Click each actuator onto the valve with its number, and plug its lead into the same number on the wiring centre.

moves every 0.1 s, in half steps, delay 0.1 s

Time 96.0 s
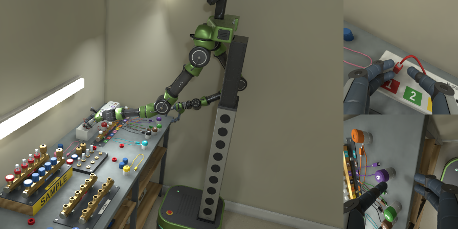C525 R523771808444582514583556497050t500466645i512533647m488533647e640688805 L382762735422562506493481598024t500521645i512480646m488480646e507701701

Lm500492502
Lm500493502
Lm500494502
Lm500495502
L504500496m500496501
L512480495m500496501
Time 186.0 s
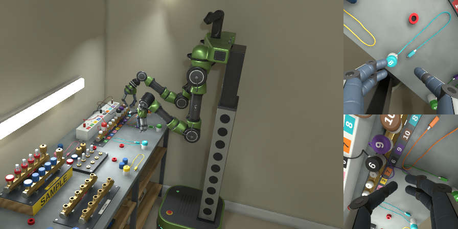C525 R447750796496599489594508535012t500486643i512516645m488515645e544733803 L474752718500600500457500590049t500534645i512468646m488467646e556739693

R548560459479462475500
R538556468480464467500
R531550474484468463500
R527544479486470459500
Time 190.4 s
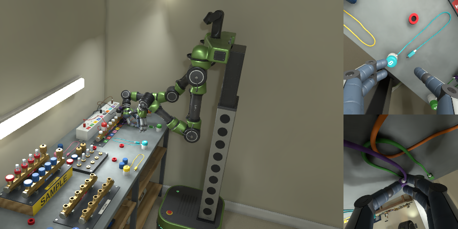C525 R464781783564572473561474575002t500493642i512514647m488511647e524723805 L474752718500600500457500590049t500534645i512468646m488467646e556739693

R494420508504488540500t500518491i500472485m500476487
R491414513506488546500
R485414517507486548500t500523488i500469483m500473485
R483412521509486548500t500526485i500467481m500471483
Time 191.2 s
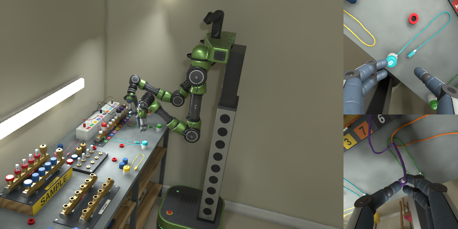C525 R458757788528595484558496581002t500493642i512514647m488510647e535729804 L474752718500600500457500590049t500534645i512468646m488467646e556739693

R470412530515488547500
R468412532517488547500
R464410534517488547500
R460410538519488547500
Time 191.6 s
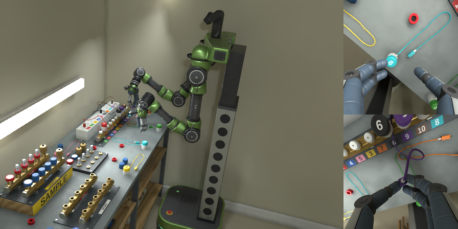C525 R453744793503600492553505585002t500493642i512514647m488510647e536730804 L474752718500600500457500590049t500534645i512468646m488467646e556739693

R456408542520488547500
R452408547522488547500
R447408551524488545500t500518492i500471484
R441410555526488543500
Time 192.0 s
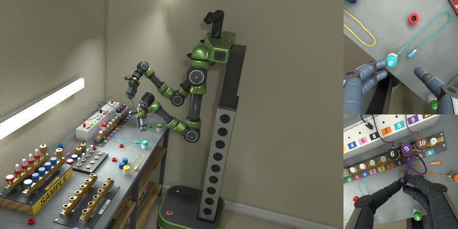C525 R447732798482598500546508588002t500493642i512514647m488510647e534729805 L474752718500600500457500590049t500534645i512468646m488467646e556739693

R431410562528488543500
R423416568530486540500
R414428579530484536500
R406446583532484532500
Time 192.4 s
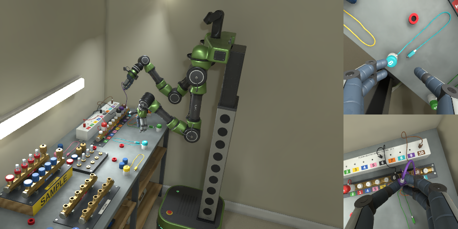C525 R435716808457589513538505592003t500491644i512513647m488510647e529725808 L474752718500600500457500590049t500534645i512468646m488467646e556739693

R406478585529482526500
R410512581527482523500t500524485i500476488m500478488
R422552572525480517500t500527482i500473486m500476486
R435588561523480513500t500529480i500470484m500486492
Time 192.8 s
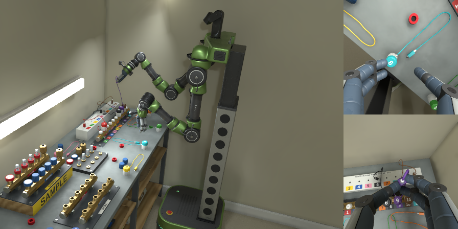C525 R419711821442579521529496596000t500492643i512513647m488499641e523721812 L474752718500600500457500590049t500534645i512468646m488467646e556739693

R452618547520478509500t500531478i500467482m500485491
R466636534518476505500
R479646521514476501500t500529479i500466481
R489648513512476499500
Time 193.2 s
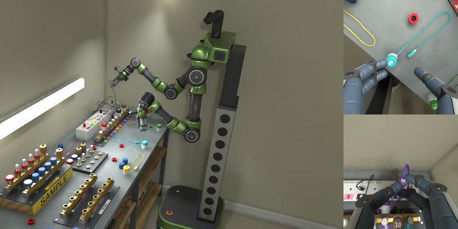C525 R410726830435573523518486597000t500495642i512515647m488497640e524721814 L474752718500600500457500590049t500534645i512468646m488467646e556739693

R496638506508478500500
R500622504506482500500
R502600502504488500500t500527482i500467482m500487493
R502578500t500522486i500471485m500491495
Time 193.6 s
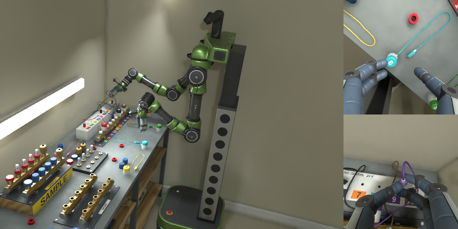C525 R408748831433572518506481598000t500495641i512515648m488497640e527723815 L474752718500600500457500590049t500534645i512468646m488467646e556739693

R502548498t500517491i500475489m500495498
R504526498t500512494i500480491m500499500
Rt500512494i500482492m500499500
Rt500516491i500478490m500496498
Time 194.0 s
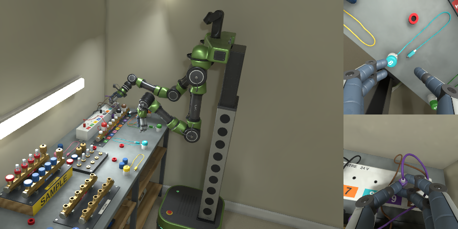C525 R408758831433572517504480598000t500494642i512515648m488498641e529724815 L474752718500600500457500590049t500534645i512468646m488467646e556739693

R502498500t500520488i500475488m500493496
Rt500521487i500473487m500492495
Rm500492496
hold
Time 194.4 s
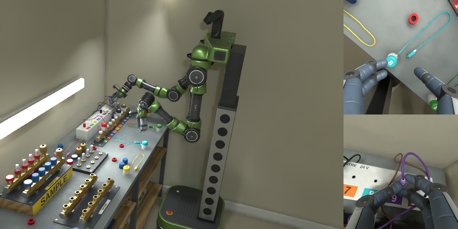C525 R408758831433572517504480598000t500495642i512515648m488498641e529724815 L474752718500600500457500590049t500534645i512468646m488467646e556739693

hold
R502496500
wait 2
R502500500496500500500
R502502500492500498500
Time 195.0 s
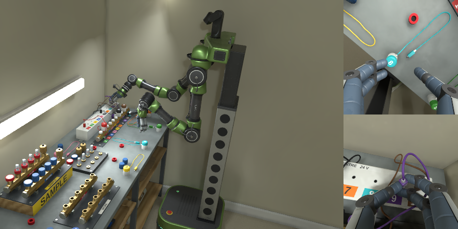C525 R408758831433572517504480598000t500495642i512515648m488498641e529724815 L474752718500600500457500590049t500534645i512468646m488467646e556739693

R502504500488500499500
R502504500488500499500
R504504500486500499500
R504504500488500499500
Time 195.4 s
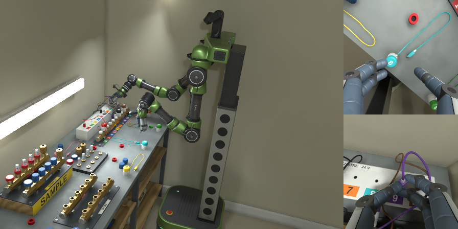C525 R408759831433573513503485599000t500495642i512515648m488498641e528724816 L474752718500600500457500590049t500534645i512468646m488467646e556739693

R504504500486500499500
R504504500488500499500
R502506500486500499500
R502504498488500499500
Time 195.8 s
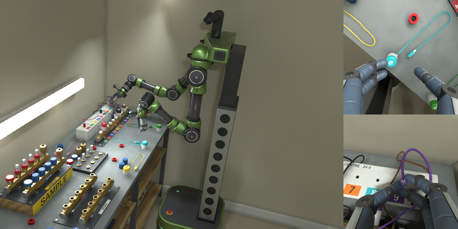C525 R408760831434575508503492600000t500495642i512515648m488498641e528723817 L474752718500600500457500590049t500534645i512468646m488467646e556739693

R496504492
R491502484
R487500479
R485498475
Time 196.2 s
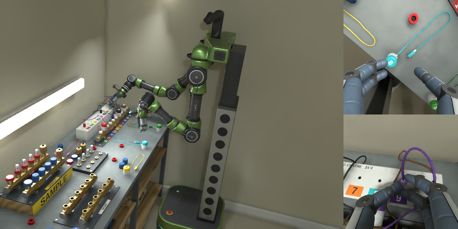C525 R407761830435575505503497600000t500495642i512515648m488498641e527722817 L474752718500600500457500590049t500534645i512468646m488467646e556739693

R483498475
R485498477
R495498490
R506496504
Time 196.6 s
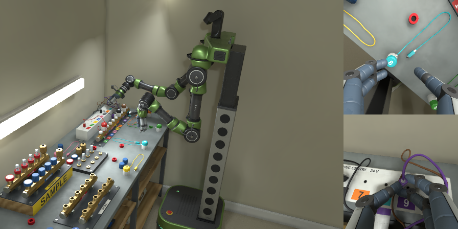C525 R405761826435575505503497600000t500495642i512515648m488498641e525721816 L474752718500600500457500590049t500534645i512468646m488467646e556739693

R515496515
R519496521
R515498517
hold
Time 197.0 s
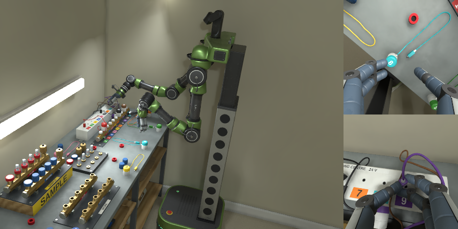C525 R406761828435575505503497600000t500495642i512515648m488498641e526722817 L474752718500600500457500590049t500534645i512468646m488467646e556739693

hold
hold
hold
R504498500502500502500
R506500500504500504500
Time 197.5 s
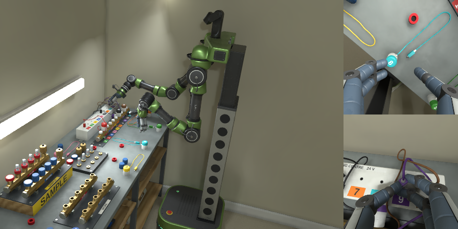C525 R407761829435575505503497600000t500495642i512515648m488498641e526722817 L474752718500600500457500590049t500534645i512468646m488467646e556739693

R504504500
R504508498
R500514498
R500516498
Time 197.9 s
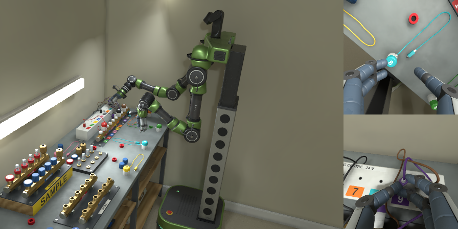C525 R407761829433574506503495600000t500495642i512515648m488498641e527723817 L474752718500600500457500590049t500534645i512468646m488467646e556739693

R500514500t500524485i500470485m500489494
Rt500526482i500468483m500487492
Rt500529479i500465480m500484490
hold
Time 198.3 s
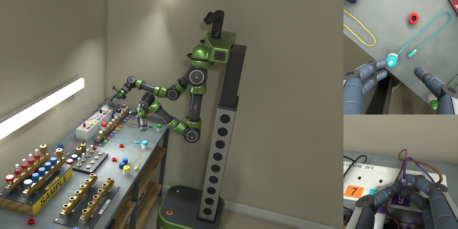C525 R407763829433574506503495600000t500496641i512515648m488497640e527723817 L474752718500600500457500590049t500534645i512468646m488467646e556739693

Rt500528480
Rm500486491
hold
hold
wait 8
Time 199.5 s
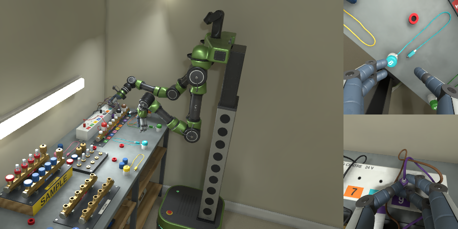C525 R407763829433574506503495600000t500496641i512516648m488496640e527723817 L474752718500600500457500590049t500534645i512468646m488467646e556739693

hold
hold
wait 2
R502506502t500527481i500464479
R502510502
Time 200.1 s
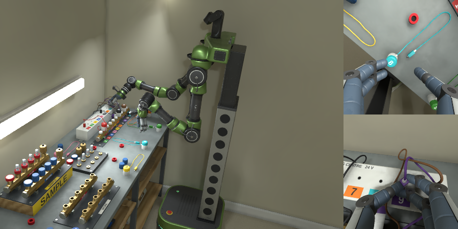C525 R407763829433574506503495600000t500496641i512516648m488496640e527723817 L474752718500600500457500590049t500534645i512468646m488467646e556739693

R502514502
R502520502
R502524502
hold
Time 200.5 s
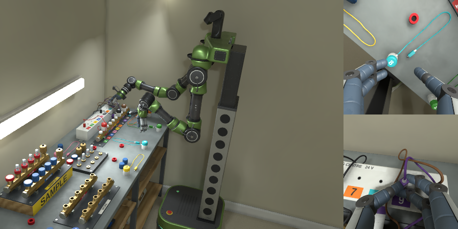C525 R407763829433574506503495600000t500496641i512516648m488496640e527723817 L474752717500600500457500590049t500534645i512468646m488467646e556739693

hold
hold
hold
Rt500526483
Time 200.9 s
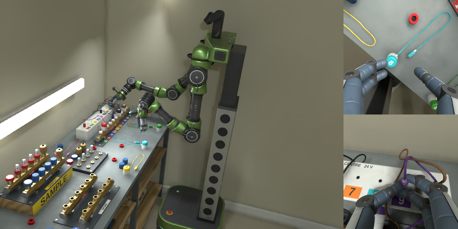C525 R407764829433574506503495600000t500496641i512516648m488496640e527723817 L474752717500600500457500590049t500534645i512468646m488467646e556739693

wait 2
R502506502t500514492i500480491m500493496
R502500500500500500500t500500499i500499500m500499500
R502498500t500499500i500501500m500501500
Rt500498500i500502500m500502500
R502498502t500498500i500503500m500504500
Rt500493501i500505499m500512503
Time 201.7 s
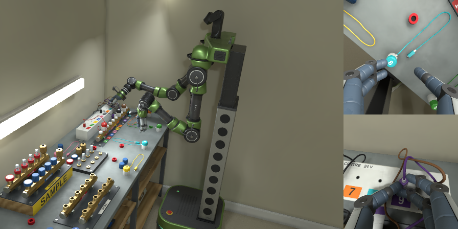C525 R407764829433574506503495600000t500493641i512518648m488497640e527723817 L474752718500600500457500590049t500534645i512468646m488467646e556739693

R502496504t500491503i500504499m500516505
R502494504t500490504i500500499m500518507
R500494506t500493503m500521507
R500494508t500495502i500497499m500524508
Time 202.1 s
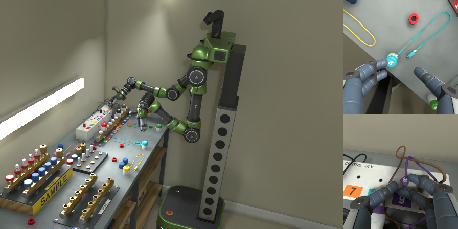C525 R407764829433574506503495600009t500485644i512522647m488501640e527723817 L474752717500600500457500590049t500534645i512468646m488467646e556739693

R501494510m500527508
Ri500496499m500530509
Ri500495498m500533508
Rt500499500i500494498m500534508
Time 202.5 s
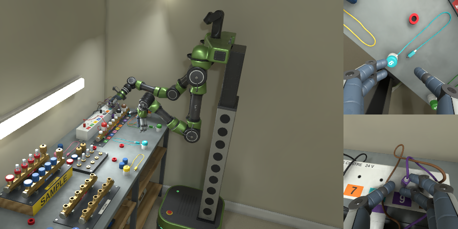C525 R407764829433574506503495600016t500481645i512523648m488506641e528723817 L474752717500600500457500590049t500534645i512468646m488467646e556739693

Ri500497499m500524504
Ri500500501m500515502
Rm500512502
R500498504m500509501
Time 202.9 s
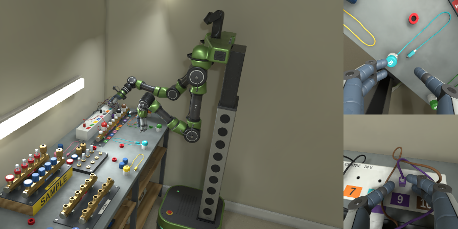C525 R407763829433574506504495600026t500480645i512519646m488529648e527723817 L474752718500600500457500590049t500534645i512468646m488467646e556739693

R506480504m500506501
R514456503m500504501
R522430501i500500499m500501500
R528416499t500499500i500501499m500499499
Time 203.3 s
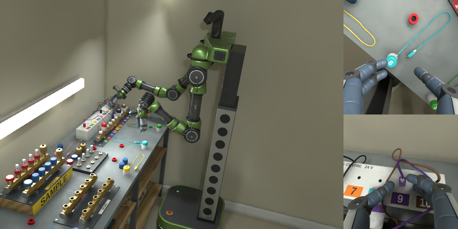C525 R408761830433574506504495600028t500480645i512519647m488531649e528723817 L474752718500600500457500590049t500534645i512468646m488467646e556739693

R530412494m500491498
R528418495i500501500m500490498
R522434495498502492500m500491498
R518454493495506484500
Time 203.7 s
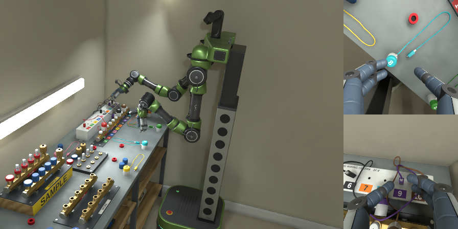C525 R412749829433574506503495600026t500479645i512520646m488525648e530725816 L474752718500600500457500590049t500534645i512468646m488467646e556739693

R515474485493510472500
R515492473490514462500
R514504465490516458500
R512516463490518454500
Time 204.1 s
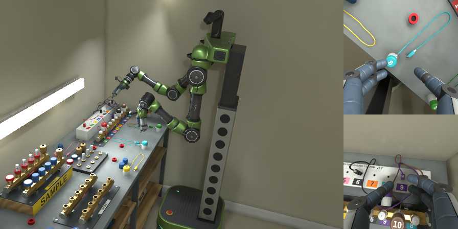C525 R414744828442581506507497600024t500479645i512520646m488521647e527723816 L474752718500600500457500590049t500534645i512468646m488467646e556739693

R512522463490518454500
R510526463489518452500
R510526463488518455500
R508528464488518455500
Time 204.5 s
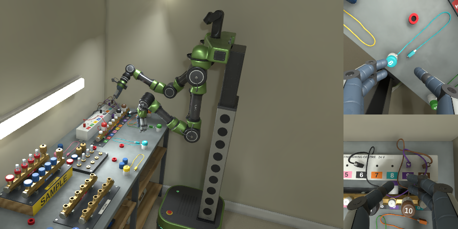C525 R416747822464593506516500599024t500479645i512520646m488520647e520718815 L474752718500600500457500590049t500534645i512468646m488467646e556739693

R510526463488518455500
R510526465490516456500
R510520469492514462500
R509514476492510470500
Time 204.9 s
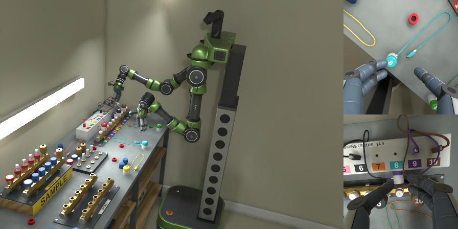C525 R418752816488599502526501597024t500479645i512520646m488520647e513712814 L474752718500600500457500590049t500534645i512468646m488467646e556739693

R505508484
R504504492497504490500
hold
hold
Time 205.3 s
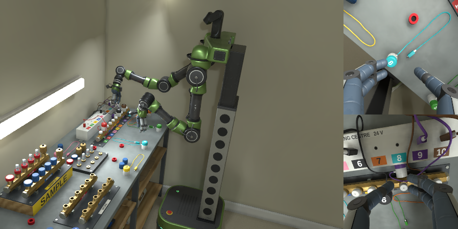C525 R419754813501600499530500595024t500479645i512520646m488520647e509707814 L474752718500600500457500590049t500534645i512468646m488467646e556739693

hold
hold
R502518496t500502500i500499500m500498500
R502536492t500508497i500494498m500494498
R502552492500498500500t500503499i500498499m500497499
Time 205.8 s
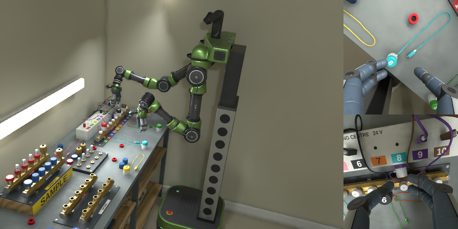C525 R419754813501600500531500595024t500479645i512520646m488520647e508707814 L474752718500600500457500590049t500534645i512468646m488467646e556739693

R502558492t500509497i500493498m500493498
R502556496t500497501i500502501m500501501
R502554498
R502550500t500495502
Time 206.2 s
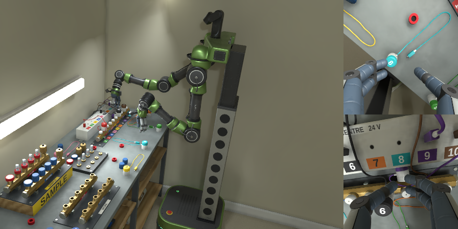C525 R419763812502600500530500595011t500486643i512515645m488515645e508707813 L474752718500600500457500590049t500534645i512468646m488467646e556739693

R502544500t500493501i500506501m500506501
R502532500t500486501i500513501m500514501
R502522502t500486500i500515500m500514500
R504512502t500487500i500514500
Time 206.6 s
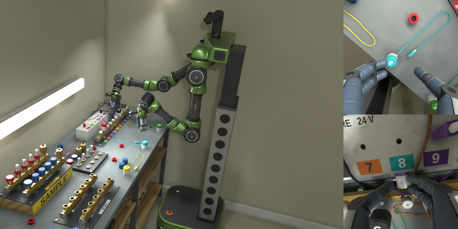C525 R419770812502600500530500595027t500477645i512522647m488521647e508707813 L474752718500600500457500590049t500534645i512468646m488467646e556739693

R504508504t500491500i500511500
R504506504t500493500i500508500
R504506504
R504506504i500502500
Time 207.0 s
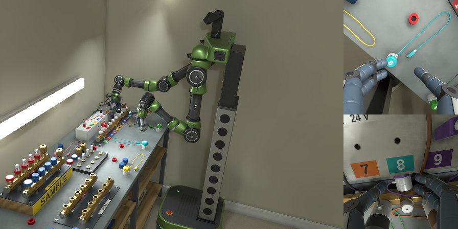C525 R419772812502600499530500595051t500465645i512535647m488531646e508707814 L474752718500600500457500590049t500534645i512468646m488467646e556739693

R502506504t500499500
R502512502t500501500i500499500
R502520502i500498500
R504528500t500502500i500497500
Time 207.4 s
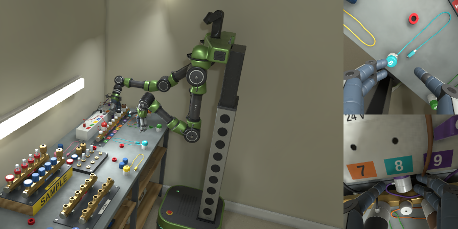C525 R419773813501600500530500595054t500463645i512537646m488531646e508707814 L474752718500600500457500590049t500534645i512468646m488467646e556739693

R504530500t500502501i500497500
R504532500t500502501i500497500m500501500
R504530500t500502501i500497500
R504526502t500502500i500496500
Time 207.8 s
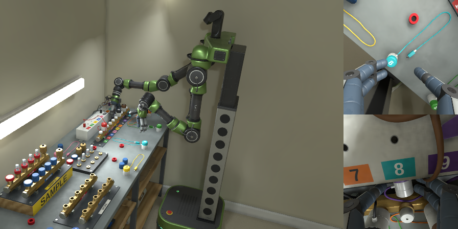C525 R419777813502600500530499595051t500465646i512535646m488532646e507706814 L474752717500600500457500590049t500534645i512468646m488467646e556739693

Rt500505500i500495500m500496501
Rt500513499i500488500m500488500
Ri500488500
R506510502t500506500i500488500m500488500
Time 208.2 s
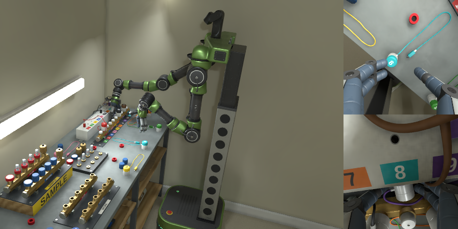C525 R419778813502600501530498595046t500469646i512532647m488532647e506704814 L474752717500600500457500590049t500534645i512468646m488467646e556739693

Rt500501500i500494500m500501500
Rt500502499i500499499m500498499
Rt500518494i500487496m500486496
Rt500531486i500476491m500474491
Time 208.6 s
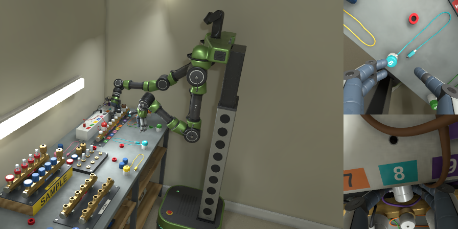C525 R419779813502600501530498595034t500475646i512524647m488528647e506704814 L474752718500600500457500590049t500534645i512468646m488467646e556739693

Rt500540477i500467485m500465485
hold
hold
R506498502
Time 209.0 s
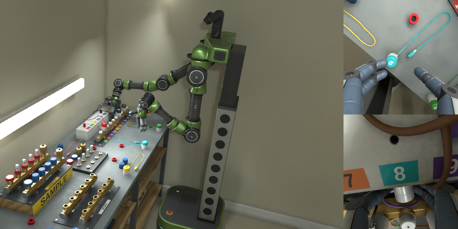C525 R419779813502600501530498595029t500479644i512524647m488528647e506705814 L474752717500600500457500590049t500534645i512468646m488467646e556739693

R506488502
R506478502
R506470502
R506464500
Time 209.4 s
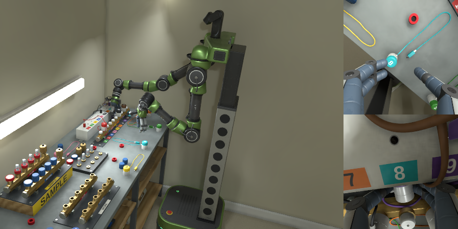C525 R419778813502600501530499595029t500479644i512524647m488527647e507705814 L474752718500600500457500590049t500534645i512468646m488467646e556739693

R506458500
R506450500
R506442498
R506436498
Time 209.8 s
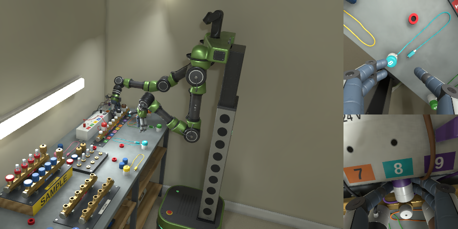C525 R419773813501600500530500595029t500479644i512524647m488527647e508707814 L474752718500600500457500590049t500534645i512468646m488467646e556739693

R506434498
R504436498
R504442500
R502458500
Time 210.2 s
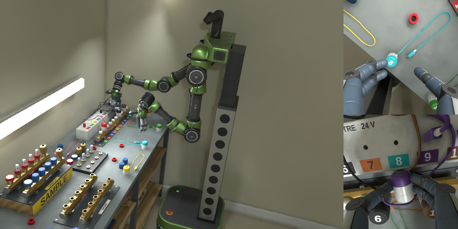C525 R419764813501600500530500595029t500479644i512524647m488527647e509708814 L474752718500600500457500590049t500534645i512468646m488467646e556739693

R502474500
hold
hold
hold
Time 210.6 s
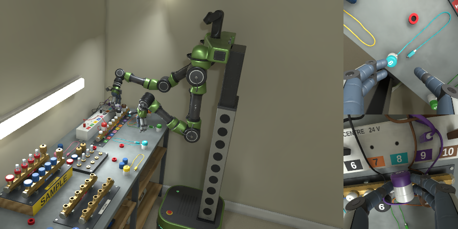C525 R419759813501600500530500595029t500479644i512524647m488527647e509708814 L474752718500600500457500590049t500534645i512468646m488467646e556739693

hold
R502474500
R504450500500502500500
R510422501502510502500
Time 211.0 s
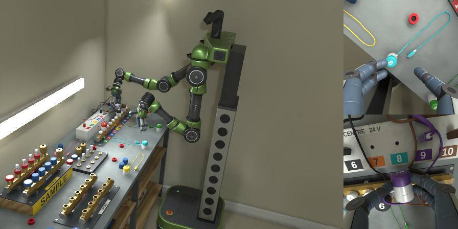C525 R419758813502600500530500595029t500479644i512524647m488527647e509708814 L474752718500600500457500590049t500534645i512468646m488467646e556739693

R524408503502520506500
R550412505504530508500
R580424506505538512500
R610448506507544512500
